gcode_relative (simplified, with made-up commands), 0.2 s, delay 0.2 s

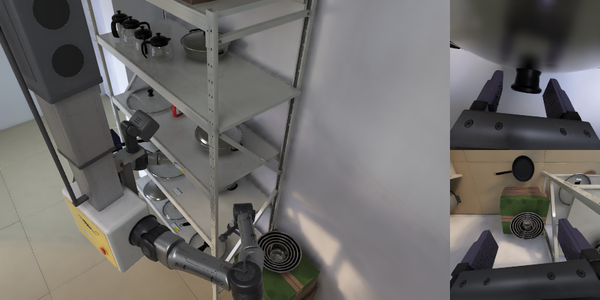R 337 -394 291, 0 0 -100, 0 100 0, 94. L 736 77 118, 72 -26 -64, 34 94 0, 64. Base. Camera -324 -844 1484, 58 48 -66, 65 -76 1

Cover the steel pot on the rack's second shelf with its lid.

T2 G91 G1 X-37.8 Y14.0 Z4.1 A0.3 B0.3 C-1.5 S63.7
